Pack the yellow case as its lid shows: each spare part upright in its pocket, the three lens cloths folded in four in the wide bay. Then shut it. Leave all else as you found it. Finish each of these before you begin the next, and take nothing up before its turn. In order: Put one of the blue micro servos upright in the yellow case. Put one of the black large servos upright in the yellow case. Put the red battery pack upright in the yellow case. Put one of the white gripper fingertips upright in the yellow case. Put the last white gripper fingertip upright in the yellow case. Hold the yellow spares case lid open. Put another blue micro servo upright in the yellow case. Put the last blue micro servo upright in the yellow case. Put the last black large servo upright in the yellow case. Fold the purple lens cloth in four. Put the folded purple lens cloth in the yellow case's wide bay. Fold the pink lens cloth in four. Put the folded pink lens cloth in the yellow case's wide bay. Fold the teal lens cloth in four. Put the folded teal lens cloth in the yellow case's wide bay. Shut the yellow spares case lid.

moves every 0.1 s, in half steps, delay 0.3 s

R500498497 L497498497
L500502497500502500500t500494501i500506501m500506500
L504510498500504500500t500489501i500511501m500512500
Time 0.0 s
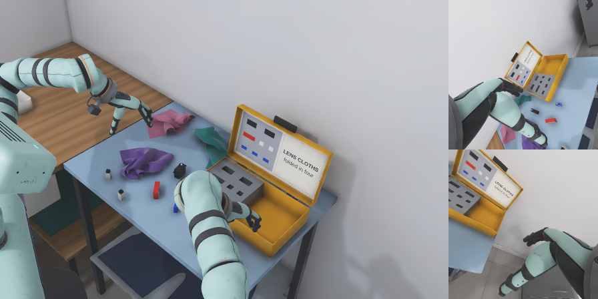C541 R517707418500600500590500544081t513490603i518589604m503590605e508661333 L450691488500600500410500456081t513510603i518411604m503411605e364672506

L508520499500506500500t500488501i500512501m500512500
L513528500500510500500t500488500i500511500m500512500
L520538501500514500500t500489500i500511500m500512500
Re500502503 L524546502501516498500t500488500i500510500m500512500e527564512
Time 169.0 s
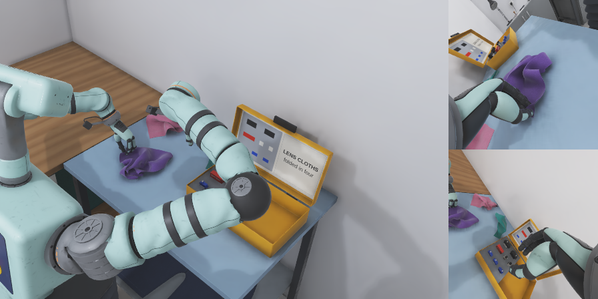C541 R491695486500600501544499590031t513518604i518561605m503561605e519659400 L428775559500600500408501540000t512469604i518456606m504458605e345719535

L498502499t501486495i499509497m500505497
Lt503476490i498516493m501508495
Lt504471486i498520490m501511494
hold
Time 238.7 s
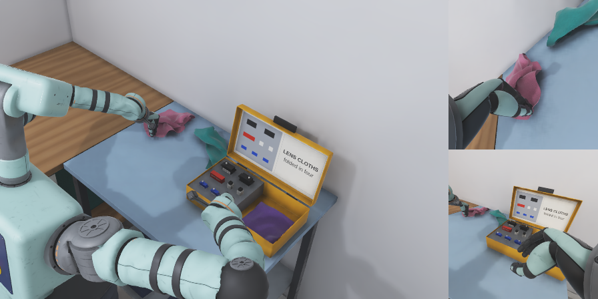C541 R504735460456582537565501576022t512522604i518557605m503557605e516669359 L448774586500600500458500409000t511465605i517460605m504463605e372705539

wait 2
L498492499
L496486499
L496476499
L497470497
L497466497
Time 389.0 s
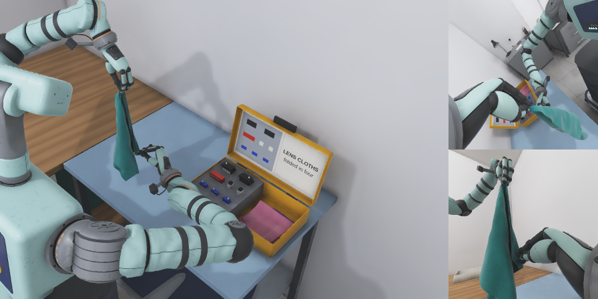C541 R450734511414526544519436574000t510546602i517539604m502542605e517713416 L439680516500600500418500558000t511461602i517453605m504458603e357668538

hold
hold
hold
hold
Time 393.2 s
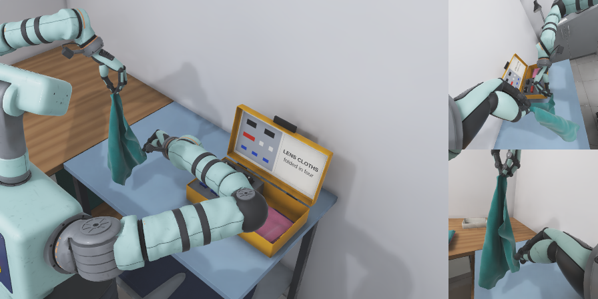C541 R455725505435574516501480598000t510546602i517538604m501543605e521684414 L433686522499599483400499501000t511461602i517453605m503458603e341667536

hold
hold
hold
hold
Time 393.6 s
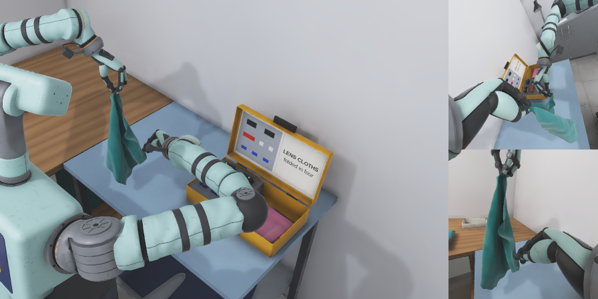C541 R455725505434574516501480598000t510546602i517538604m501543605e521684414 L433686522499599483400499501000t511461602i517453605m503458603e341667536

hold
hold
hold
hold
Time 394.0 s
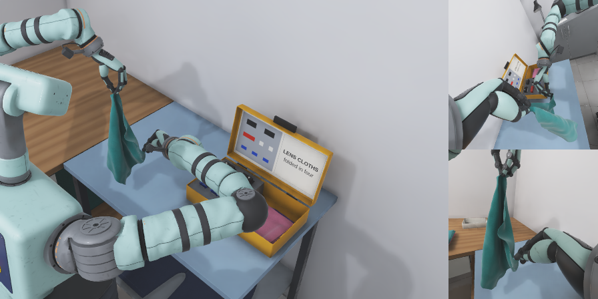C541 R455725505434574516501480598000t510546602i517538604m501543605e521684414 L433686522499599483400499501000t511461602i517453605m503458603e341667536

hold
hold
hold
hold
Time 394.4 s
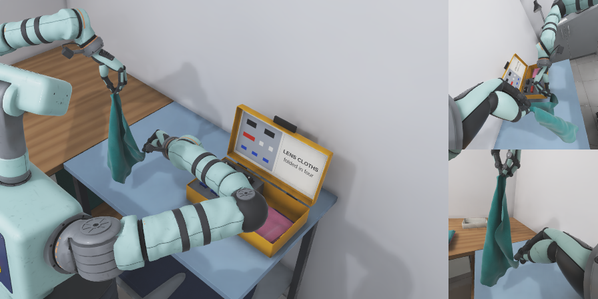C541 R455725505434574516501480598000t510546602i517538604m501543605e521684414 L433686522499599483400499501000t511461602i517453605m503458603e341667536

hold
hold
hold
hold
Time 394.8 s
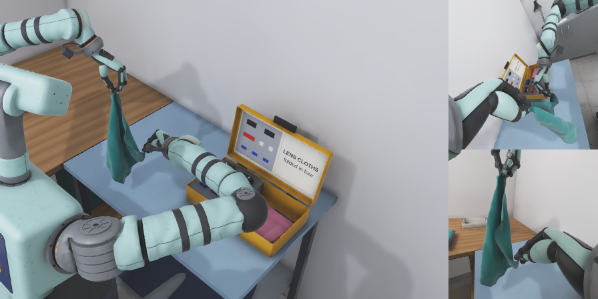C541 R455725505434574516501480598000t510546602i517538604m501543605e521684414 L433686522499599483400499501000t511461602i517453605m503458603e341667536

hold
hold
hold
hold
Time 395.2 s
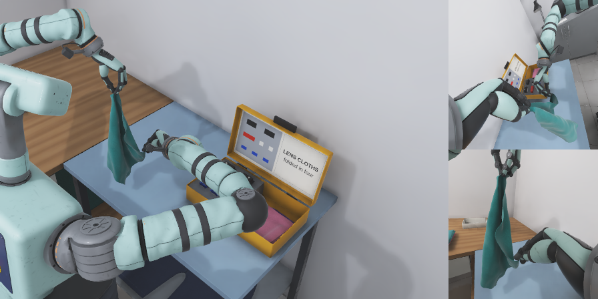C541 R455725505434574516501480598000t510546602i517538604m501543605e521684414 L433686522499599483400499501000t511461602i517453605m503458603e341667536

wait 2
R500496497498502499500 L497498497498498499500
R498494496498504499500 L494500501498496499500
R497492495497506497500 L495504503498492499500
R497492495495508496500 L495506503497490497500
R498490496495510493500e499482502 L492510504494488498500
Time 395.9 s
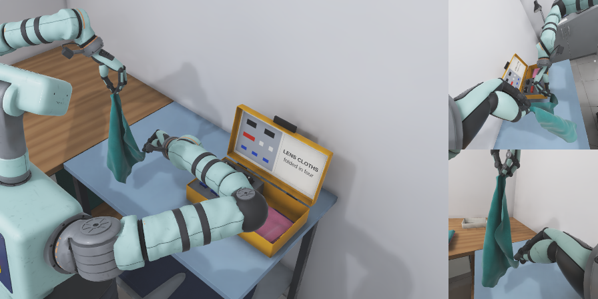C541 R456725505435574516502481598000t510546602i517538604m501543605e521683414 L432686522500598482400500500000t511461602i517453605m503458603e340667535

R498488496495512493500e497482503 L491512505494486498500
R499486494494514492500 L488514508494482498500
R499484494492516491500 L487516510493480496500
R499484494492518491500 L488516508493480496500
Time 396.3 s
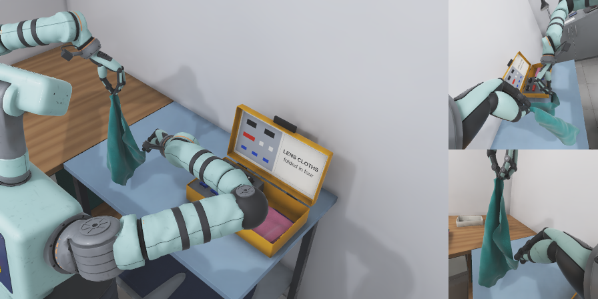C541 R455723505439577518508484598000t510546602i517538604m501543605e521680414 L431688523503598479400501492000t511461602i517454605m503458603e336668534

R499484494492518491500 L487516510493480496500
R499484494492516491500 L488516511493480496500
R499484494492516491500 L488516508493480496500
R499484494492516491500 L488516508493480496500
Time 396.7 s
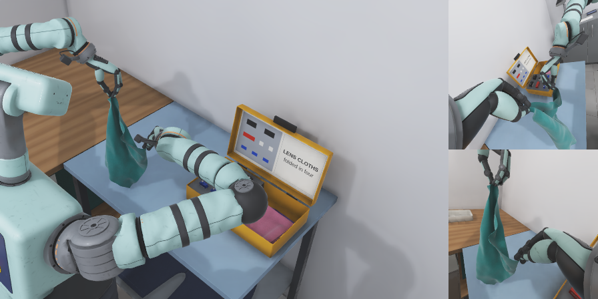C541 R456721504446582520520489597000t510546602i517538604m501543605e520677415 L429693526509596475403503477000t511461602i517454605m503458603e330669532

R499484494492516491500 L487516510493480496500
R501484493492518491500 L487516510493480496500
R499484492491518492500 L488516508493480496500
R499484494492516491500 L488516508493478496500
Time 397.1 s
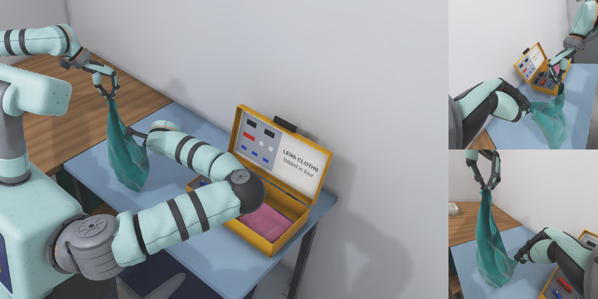C541 R456718504455586521531493595000t510546602i517538604m501543605e518671418 L426697528516594471408504462000t511461602i517454605m503458603e324669529

R499484494492516491500 L488516508494480498500
R499484494492518491500 L487516510494480498500
R499484494492518491500 L488516508493480496500
R499484494492516491500 L488518508493480496500
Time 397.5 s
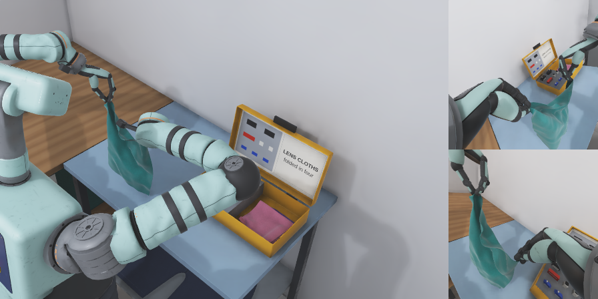C541 R457715503464591521545497589000t510546602i517538604m501543605e514664421 L424702531524592468416503446000t511461602i517454605m503458603e320669526

R501486496492516491500 L486516507493480496500
R501486496492516491500 L488514505494482495500
R499486494494514492500 L491512505495484496500
R499488494494510495500 L493510505496486499500t503487494
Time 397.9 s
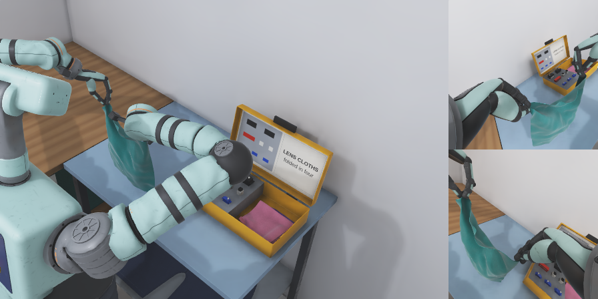C541 R457712502473594519556499583000t510547602i517538604m502542605e509656424 L421706534532589467425502433000t511461602i517454605m503458603e316668523

R501490496495508496500 L495506503496488499500
R501492496497508497500 L496504502498492499500
R501494496498506496500 L497502500500494500500
hold
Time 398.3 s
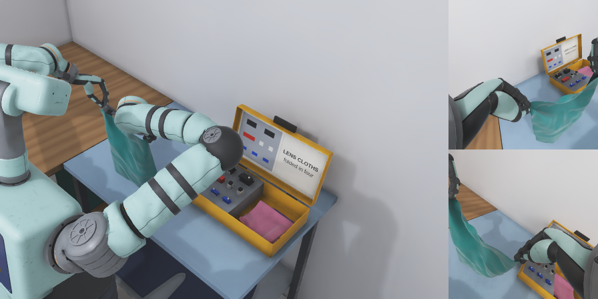C541 R457710502478596517562500578000t510547602i517538604m502542605e505651426 L419709535537587468432501426000t511461602i517454605m503458603e314668521

R500498497500500500500
hold
hold
hold
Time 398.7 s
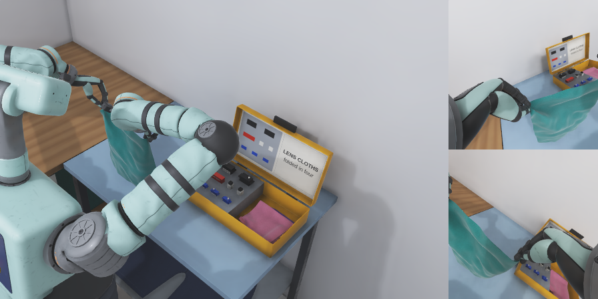C541 R457710502481597517565500576000t510547602i517538604m502542605e504650427 L419709536538587468435501424000t511461602i517454605m503458603e313667521

hold
hold
hold
L500498497
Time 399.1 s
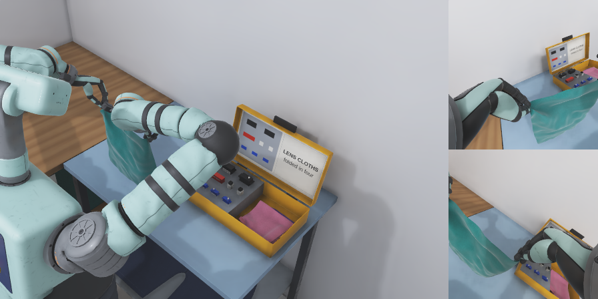C541 R457710502480597517565500576000t510547602i517538604m502542605e504650427 L419709536538587468435501424000t511461602i517454605m503458603e314667521

L500498497498500499500
hold
hold
hold
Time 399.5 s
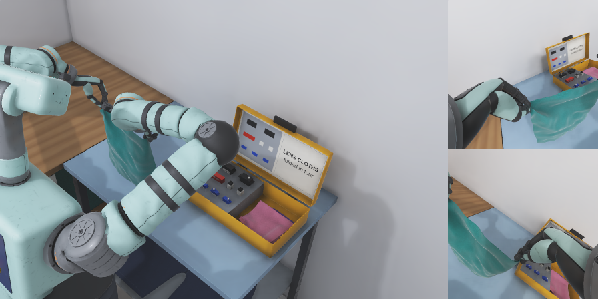C541 R457710502480597517565500576000t510547602i517538604m502542605e504650427 L419710536538587468435501424000t511461602i517454605m503458603e313667521

hold
hold
hold
R496496492499500502500 L498496493499502502500
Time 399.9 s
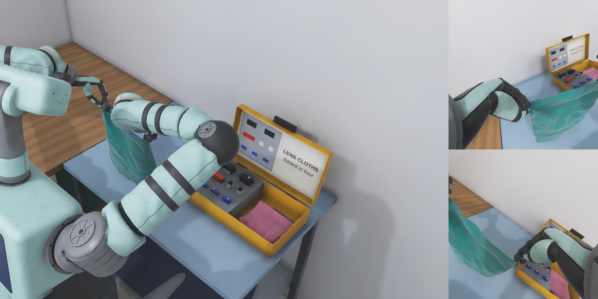C541 R457710502480597517565500576000t510547602i517538604m502542605e504650427 L419710536539586468435500424000t511461602i517454605m503458603e313667521

R493496486497498503500 L493496489497504503500
R490496484493498505500 L489498485495504506500
R487498479492498506500 L485498480492506506500
R482498475491496508500 L483496476490508510500
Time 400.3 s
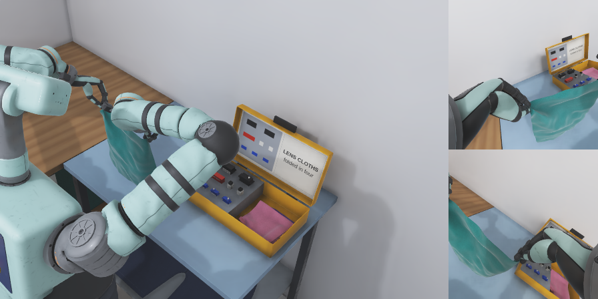C541 R457710501480597516565501576000t510547602i517538604m502542605e504650426 L419710536538586467434499425000t511461602i517454605m503458603e313667520

R478496469490496510500 L480498474488508511500
R474496466487496513500 L477498468485510511500
R472496462484494513500 L474498463484512513500
R472498459484494513500 L471498463483514514500
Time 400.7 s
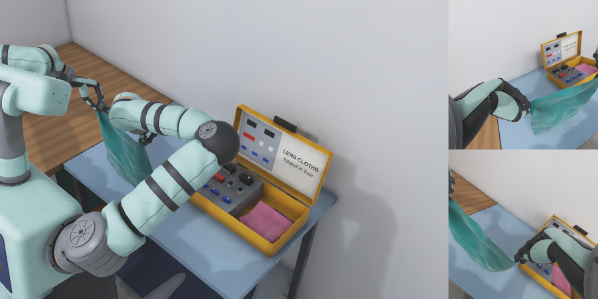C541 R453710496474596509563509577000t510547602i517538604m502542605e504649425 L415710531531586459431490428000t511461602i517454605m503458603e312666519

R470498460484494513500 L472500464483514514500
R470500460483494514500 L472502464483512514500
R470502460482494516500 L472504464483512514500
R469506462482494516500 L474508466483514514500
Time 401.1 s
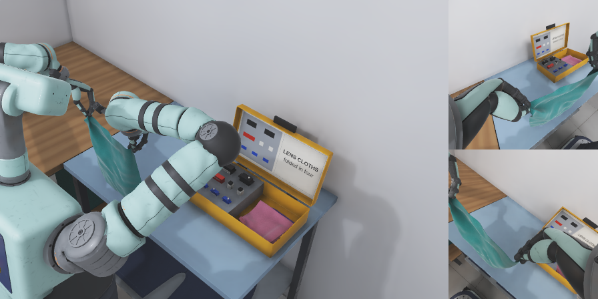C541 R447710488465594498558524578000t510547602i517538604m502542605e505648424 L408710524518583447427475437000t511461602i517454605m503458603e310665517

R469508462482494516500 L474510466485514516500
R468510461482492516500 L474512466485512516500
R469512462482492516500 L475512467484512513500
R474516468484494513500 L479518472487510510500
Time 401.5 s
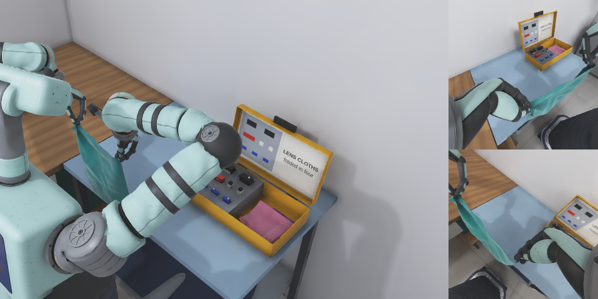C541 R439711479455588484551540576000t510547602i517538604m502542605e505649424 L402712516504576436424460448000t511461602i517454605m503458603e310665516

R481524476490498510500 L484526479491506508500
R492538488497500503500 L492538488497502503500
R500548497503500500500 L498548496503500500500
R504552501504500498500 L501550498504498498500
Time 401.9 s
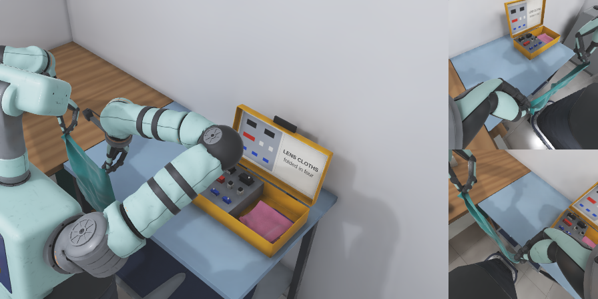C541 R433715472447580471543555572000t510547602i517538604m502542605e506653426 L397716509492569428425448459000t511461602i517454605m503458603e310665517

R506550499504502495500 L503550500504498498500
R504544498504502495500 L501544498504498498500
R503538500505502497500 L501538498503498497500
R503532500 L501532498503498497500
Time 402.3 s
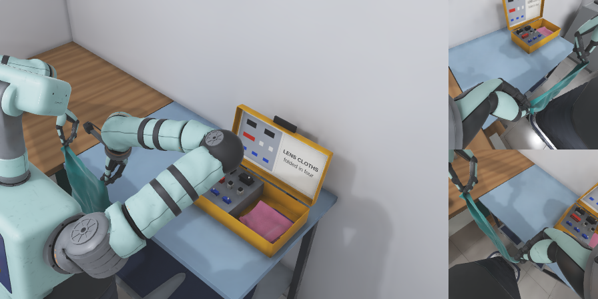C541 R433727472448581472543553573000t510547602i517538604m502542605e507659430 L396729509492570429425449458000t511461602i517454605m503458603e311668518

R501526498503500497500 L500526497
R501518498 L500518497503498500500
R501512498 L501510498
R501506498503502500500 L501504498
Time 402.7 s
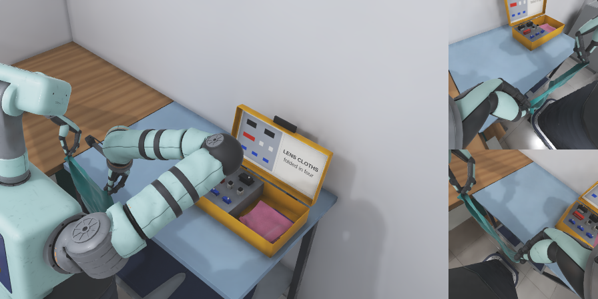C541 R433734472449582474545551573000t510547602i517538604m502542605e507663432 L396736509495570429425451457000t511461602i517454605m503458603e312670520

hold
R501498496500500500500
hold
R500496497
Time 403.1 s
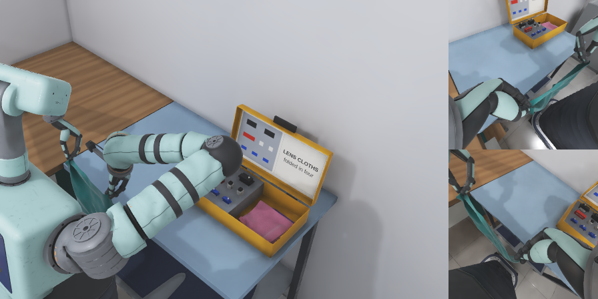C541 R434737473450583476546550574000t510547602i517538604m502542605e507664433 L397739509495571430425451456000t511461602i517454605m503458603e312671521

hold
hold
hold
hold
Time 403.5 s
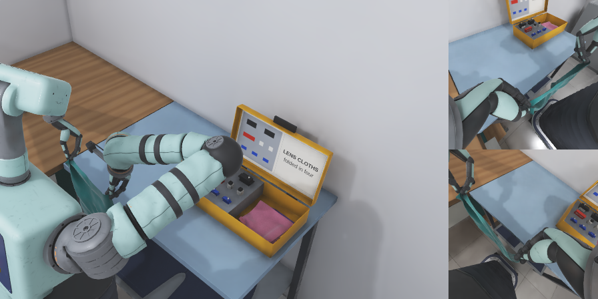C541 R434737473450583475546550574000t510547602i517538604m502542605e507664433 L397739509495571430425451456000t511461602i517454605m503458603e312671521

hold
hold
hold
hold
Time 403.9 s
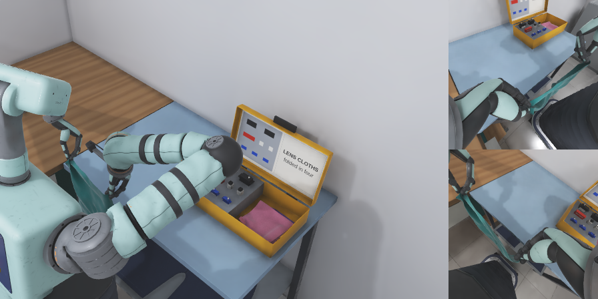C541 R434737473450583475546550574000t510547602i517538604m502542605e507664433 L397739509495571430425451456000t511461602i517454605m503458603e312671521

hold
hold
hold
hold
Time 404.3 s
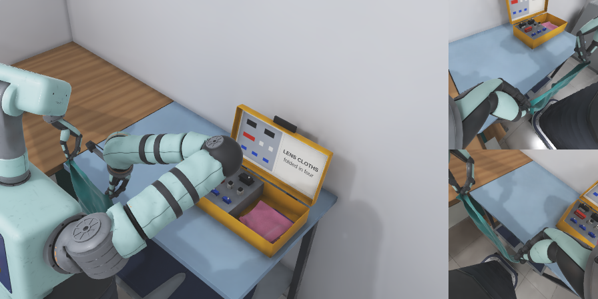C541 R434737473450583475546550574000t510547602i517538604m502542605e507664433 L397739509495571430425451456000t511461602i517454605m503458603e312671521

hold
hold
hold
hold
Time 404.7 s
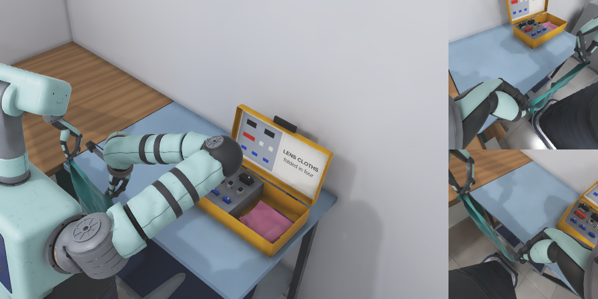C541 R434737473450583475546550574000t510547602i517538604m502542605e507664433 L397739509495571430425451456000t511461602i517454605m503458603e312671521

hold
hold
hold
hold
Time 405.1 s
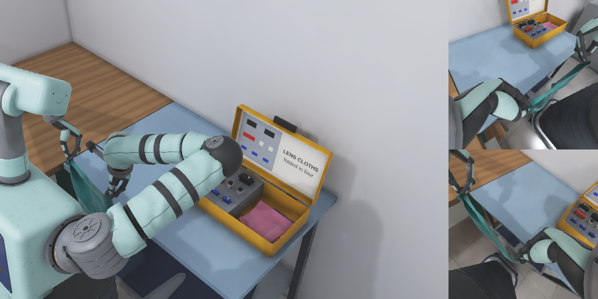C541 R434737473450583475546550574000t510547602i517538604m502542605e507664433 L397739509495571430425451456000t511461602i517454605m503458603e312671521

R504500501501500498500 L503498500501500498500
R508500506503500497500 L506500505504498498500
R511502509504502495500 L510502510505496497500
R514504514505502494500 L513504513507496495500
R519506521508502494500 L516504515507496495500
R522506523509502492500 L518506520508494494500
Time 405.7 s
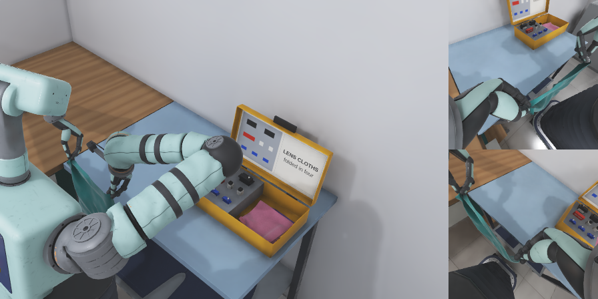C541 R435738474451584477547548574000t510547602i517538604m502542605e507664433 L398739511497573431425453453000t511461602i517454605m503458603e312671521

R528508526509504489500 L524508525509492492500
R530510530509504489500 L527508527512492492500e513506513
R530510533510504488500 L526508529513492490500
R532510534512504489500 L527510530512492492500
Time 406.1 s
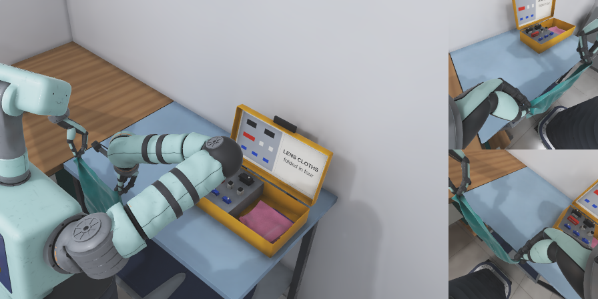C541 R441740481457589483552539576000t510547602i517538604m502542605e507665434 L403742517505577436425461447000t511461602i517454605m503458603e314674523

R532510534512504489500 L527510527510492490500
R532510534510504488500 L527510527512492489500
R530510533510504488500 L526510529513490490500
R530510533512502489500 L526510529512490492500
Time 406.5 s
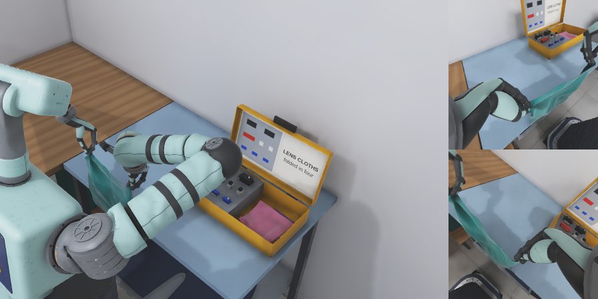C541 R448743489463593490556530577000t510547602i517538604m502542605e507668435 L409744524513581443426469441000t511461602i517454605m503458603e317676526

R530510533512502489500 L527510530512492492500i500513495
R531512531509504489500 L529510531509494492500
R533512532506504492500 L530510533508494494500
R532512534505502494500 L530510533507494495500
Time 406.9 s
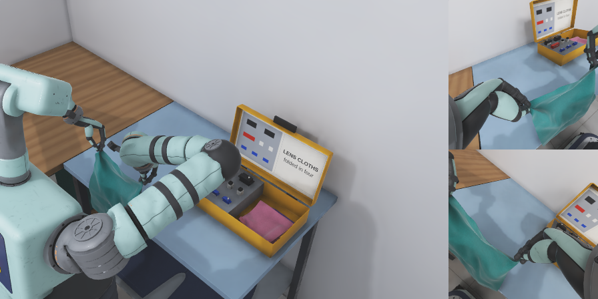C541 R455746497472596498560519578000t510547602i517538604m502542605e507670436 L415748531522584451428480434000t512461602i518454605m503458603e320679529

R530512533505500494500 L531510531507496495500
R529510531507500495500 L531510531507496495500
R519506518 L518506520
L505500504
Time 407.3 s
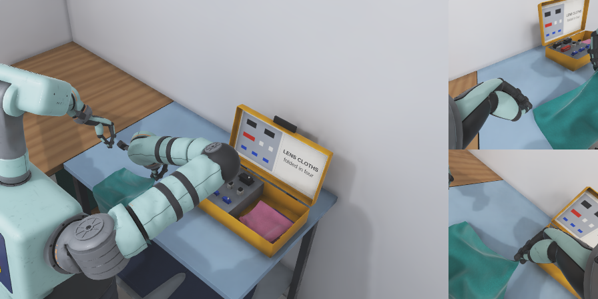C541 R463750506477597502562513577000t510547602i517538604m502542605e507674438 L423751540527586456430487430000t511458601i518460603m503457603e325684532

R500496497
Lt503491496
L500496497t502499499i499501499m500501500
Lt501507502i500496502m500498502
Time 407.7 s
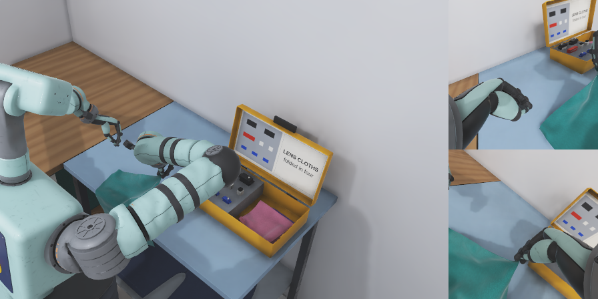C541 R464751508478597504562511577000t510547602i517538604m502542605e507676438 L424752542528586457430488429000t511458601i519460603m503457603e327686533

Lt500506502
Lt500505501
hold
hold
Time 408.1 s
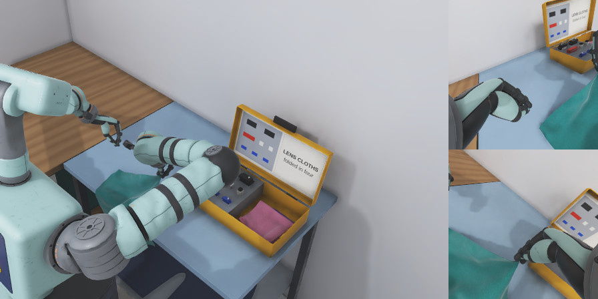C541 R464751508478597504562511577000t510547602i517538604m502542605e507676438 L424752542528586457430488429000t511462602i519456605m503456605e327686533

Lt502494498i500505498m500502499
Lt503487495i499510495m500505497
Lt501505502i500501500m500503500
L501498496t500513503i499489502m500491501
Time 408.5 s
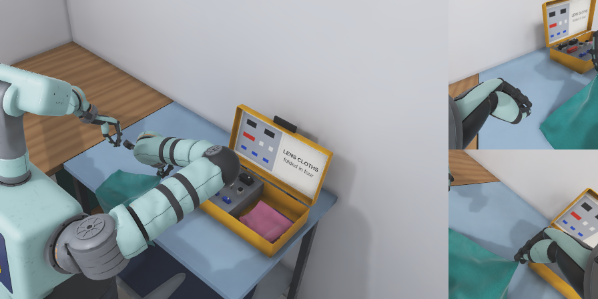C541 R464751508478597504562511577000t510547602i517538604m502542605e507676438 L424752542528586457430488429000t511464602i519456605m503456605e327686533

L503500497500502503500t500516502i499486501m501489500
L505500497499502507500t500511501m501489500
L507502495498502509500m500494500
L507504495500504510500t501501501i499499500
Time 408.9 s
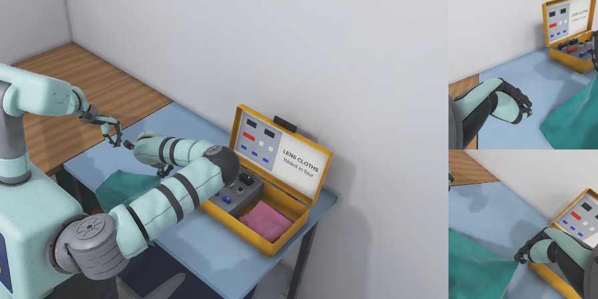C541 R464751508478597504562511577000t510547602i517538604m502542605e507676438 L424752542527586457430487430009t512472604i519450606m503450605e327686534

L509506495500504513500
L512508495497504516500
L514510496498506519500
L514510496498506519500
